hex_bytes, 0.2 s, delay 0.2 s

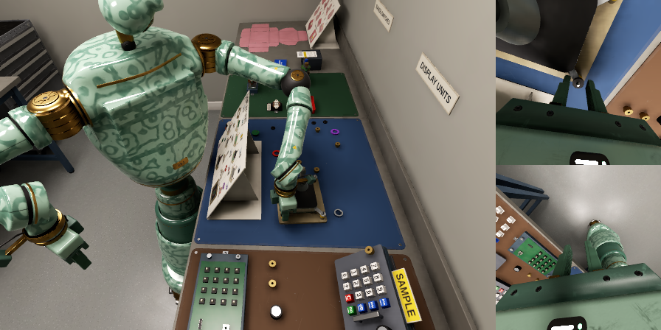R -416 596 300, 0 100 0, -87 0 50, 25. L 79 800 553, 0 100 0, 14 0 -99, 30. Base. Camera 848, -4 71 70, 100 5 0

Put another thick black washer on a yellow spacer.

800800800800800800C5980A7EA718800800800BA0800800800
